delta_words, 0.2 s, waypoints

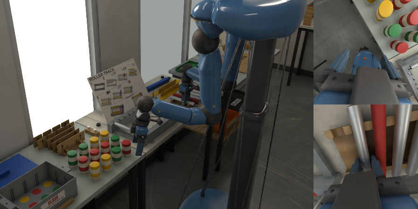R 204 1053 2033, 0 100 0, 58 0 81, 33. L -76 934 1344, -17 99 -3, -19 0 98, 94. Base. Camera 1081, 1 47 88, 100 -2 0

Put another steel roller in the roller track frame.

R up 1 ccw 1 close 33 L right 0 B500500500
